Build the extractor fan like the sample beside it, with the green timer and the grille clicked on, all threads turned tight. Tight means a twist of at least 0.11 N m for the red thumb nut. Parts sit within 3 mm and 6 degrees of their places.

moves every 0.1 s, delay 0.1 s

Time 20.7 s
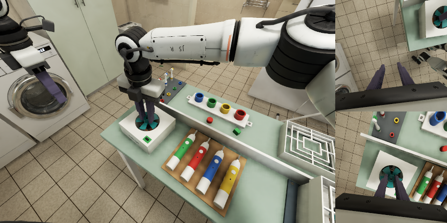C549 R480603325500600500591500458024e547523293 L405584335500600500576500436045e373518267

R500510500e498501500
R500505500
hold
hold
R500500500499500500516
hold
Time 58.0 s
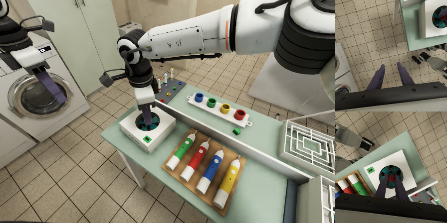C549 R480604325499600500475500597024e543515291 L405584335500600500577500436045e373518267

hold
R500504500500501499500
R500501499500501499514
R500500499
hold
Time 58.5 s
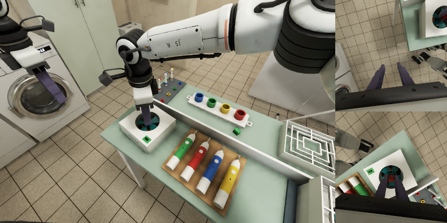C549 R480604325500600500479500598024e543515291 L405584335500600500577500436045e373518267

hold
hold
hold
R500490501
R503479500
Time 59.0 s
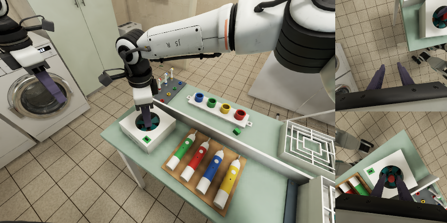C549 R480603325500600500479500598038e543515290 L405584335500600500577500436045e373518267

R515473500500500500503
R529475499500499500500
R541482498500497501500
R548490498499495500500
R551495498499494500500
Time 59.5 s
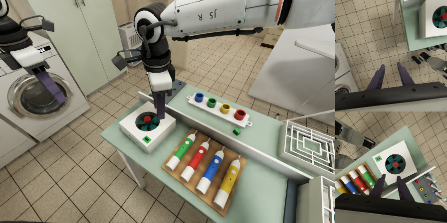C549 R494591324499600501476499597041e555506289 L405584335500600500576500436045e373518267

R551499498500494500500
R551500498500494499500
R551500498499494499500
R551500498499494499500
R551500497500493499500
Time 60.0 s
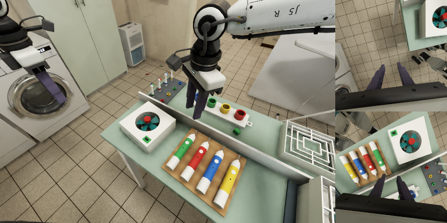C549 R522590323499600500465500594041e581504283 L405584335500600500577500436045e373518267

R551500497500493500500
R551501498499494500500e536503479
R551504498499494499500
R549508498500494499500
R547515499500496499500
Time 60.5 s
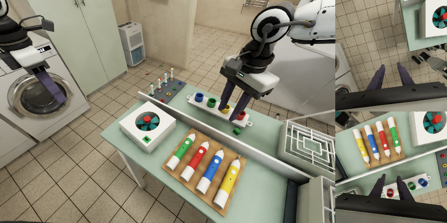C549 R550591321499600500453500588041e602506272 L405584335500600500577500436045e373518267

R542524498500498499500
R527532499500499500500
R512537500
R504531500
R501521500e502514504
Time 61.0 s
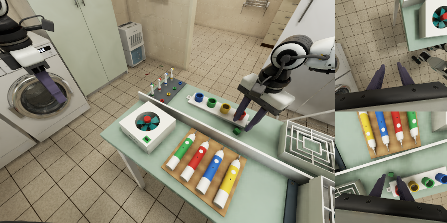C549 R566607321499600500450500587041e613515266 L405584335500600500577500436045e373518267

R500510500e502511502
hold
hold
hold
R500500500
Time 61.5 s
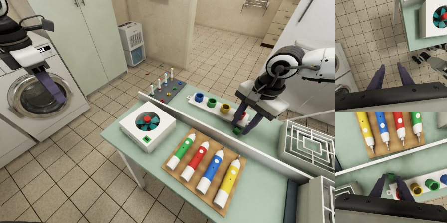C549 R566611321500600500450500587041e614519267 L405584335500600500577500436045e374518267

R500502500
R500508500
R500514500
R499516500
R499515500
R500509500
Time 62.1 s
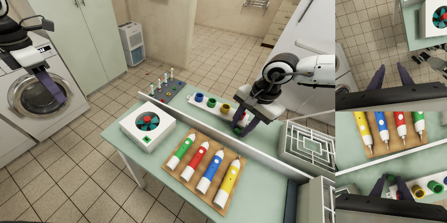C549 R566616321500600500451500587041e613521269 L405584335500600500577500436045e373518267

hold
hold
hold
hold
R500500500500499499460
hold
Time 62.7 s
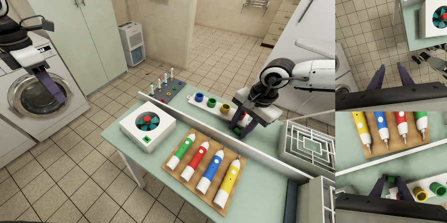C549 R566618321500600500450500587041e613522269 L405584335500600500576500436045e373518267

R500500500500500500500
hold
hold
hold
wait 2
R500488500
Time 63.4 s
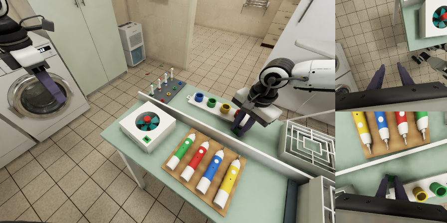C549 R566618321500600500450500587021e613522269 L405584335500600500577500436045e373518267

R500475500
R500463500
R498455500
R487455498
R473460495e487479505
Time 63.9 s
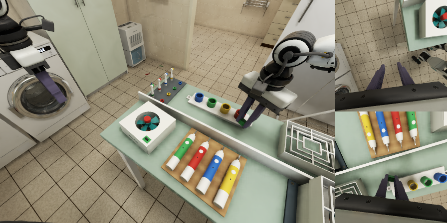C549 R565601321500600501450499587021e614516266 L405584335500600500577500436045e373518267

R461472492499497499500e479479512
R453484491499494500500
R448493491500494501500
R447497490500494501500
R448499490500493500500
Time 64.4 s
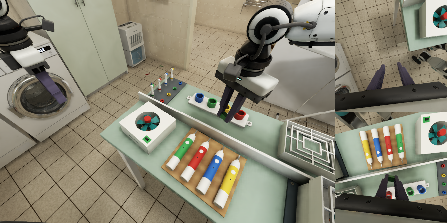C549 R541590316501600500443500582021e603507273 L405584335500600500577500436045e373518267

R448500491500493500500
R447500491500493501500
R447500490500493501500e460495515
R448500490500494501500
R448501491500494501500
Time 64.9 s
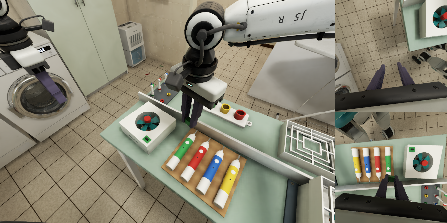C549 R512589311501600500433501574021e582505284 L405584335500600500576500436045e373518267

R448503491500493501500
R449505490500493501500
R453511491
R461516493501498500500
R477519496
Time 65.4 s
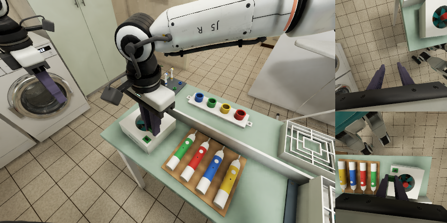C549 R484593306501600499426501567021e557507289 L405584335500600500577500436045e374518267

R492518499
R499511500
hold
hold
hold
R501503501
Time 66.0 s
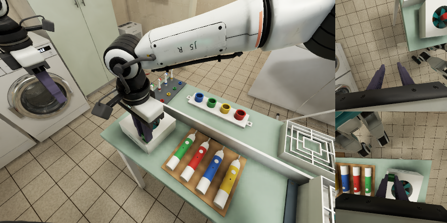C549 R480599305501600500425500566021e551511290 L405584335500600500576500436045e373518267

R501506501500500501500
R500507500
R500506500
R500507500
R500508500
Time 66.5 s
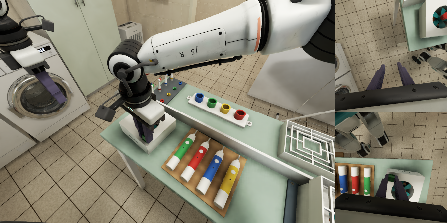C549 R480602306500600500425500566021e551512291 L405584335500600500577500436045e373518267

R500512500
R500516500
R500520500
R500524500
R500522500
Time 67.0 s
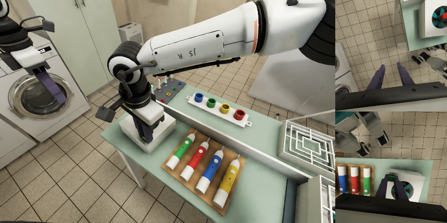C549 R480603306500600501425500567021e550513292 L405584336500600500576500436045e373518268

hold
hold
R500512500
R500506500
R500500500
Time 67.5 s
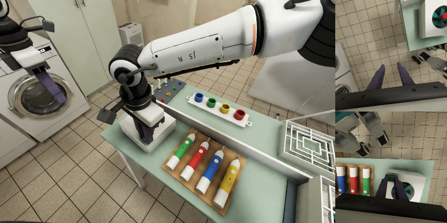C549 R480604306500600501425500567021e550513291 L405584335500600500577500436045e373518267

R500496500
R500495500
hold
hold
hold
